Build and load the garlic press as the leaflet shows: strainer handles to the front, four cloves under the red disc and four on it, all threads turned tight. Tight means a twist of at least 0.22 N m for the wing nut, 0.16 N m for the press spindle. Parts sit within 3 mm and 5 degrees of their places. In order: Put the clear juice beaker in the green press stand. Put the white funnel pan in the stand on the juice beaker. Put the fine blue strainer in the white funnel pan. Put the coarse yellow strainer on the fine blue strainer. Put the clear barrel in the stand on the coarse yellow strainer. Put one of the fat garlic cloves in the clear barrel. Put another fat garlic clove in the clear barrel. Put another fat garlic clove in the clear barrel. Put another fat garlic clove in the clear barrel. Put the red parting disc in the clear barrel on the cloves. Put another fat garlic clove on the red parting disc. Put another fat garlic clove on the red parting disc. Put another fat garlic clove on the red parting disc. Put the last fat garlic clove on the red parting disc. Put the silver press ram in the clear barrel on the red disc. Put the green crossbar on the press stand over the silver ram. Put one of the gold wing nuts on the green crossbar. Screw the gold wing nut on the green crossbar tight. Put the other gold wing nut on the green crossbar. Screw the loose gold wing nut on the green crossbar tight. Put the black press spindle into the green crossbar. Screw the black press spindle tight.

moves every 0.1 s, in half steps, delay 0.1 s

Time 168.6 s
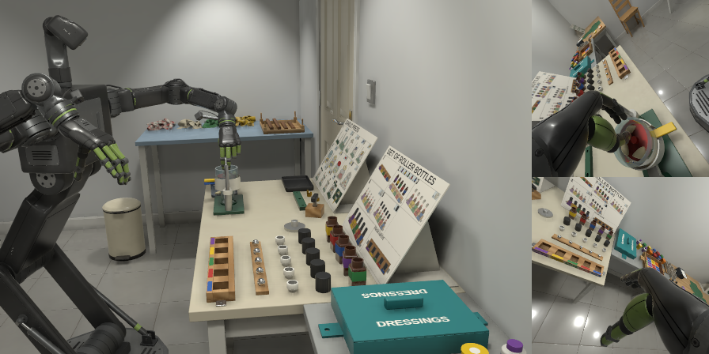C516 R411572507500600500598500483096t515488623i521606624m504606625r487607622l472604602e321556495 L466607664500600500489500599021t515471625i524436625m507435626r490459562l478461557e412550740

L495442507500498500500t500502499i500497500m500497499r500500502
L487420530500494500500
L481414556500490500500t500502500m500498500r500501501l501500501e454478533
L471428585500482500500r500501501e432488546
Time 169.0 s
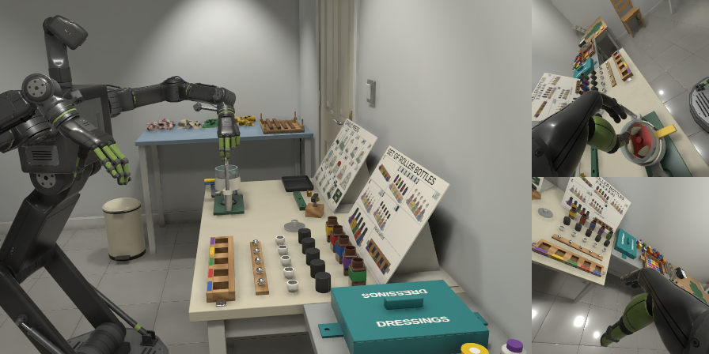C516 R411572507500600501598500483096t515488623i521606624m504606625r487607622l472604602e321556495 L465597667500600500487500599024t515472624i524434625m507433625r490459565l478461559e409547742

L464452606500478502500e415504552
L460480615500476502500r500500501e406514548
L463504612500478500500
L470536589500482500500
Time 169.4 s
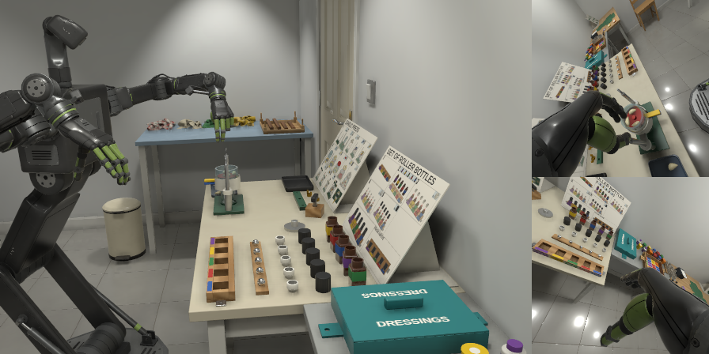C516 R411572507500600500598500483096t515488623i521606624m504606625r487607622l472604602e321556495 L458586688500600500472500596026t515473624i524433625m507433625r490460566l479461559e391547753

L479564559502488502500
L489582533502494502500
L496588514502496500500
L497592506
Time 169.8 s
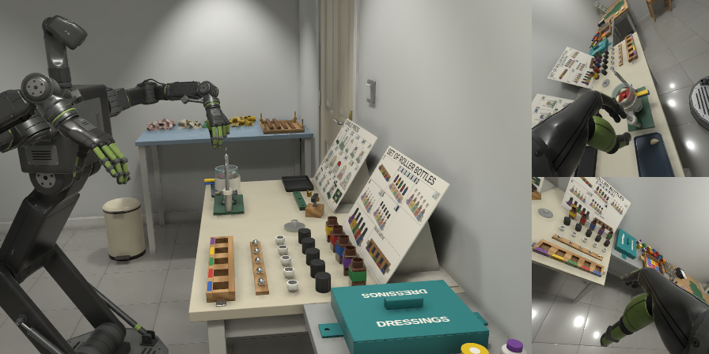C516 R411572507500600500598500483096t515488623i521606624m504606625r487607622l472604602e321556495 L453598702500600500462500593026t515473624i524433625m507433625r490460566l479461559e379552757

L498592502
L498592502
L498590502
L498574502502500498500
